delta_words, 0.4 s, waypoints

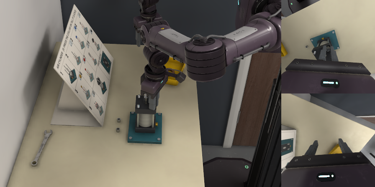R 46 1061 1589, 0 100 0, 92 0 38, 70. L 61 1001 1119, 0 100 0, -46 0 -89, 12. Base. Camera 1995, 1 65 76, 100 -2 0

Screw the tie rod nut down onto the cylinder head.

R right 0 L right 1 up 2 near 1 cw 38 close 12 B500500500
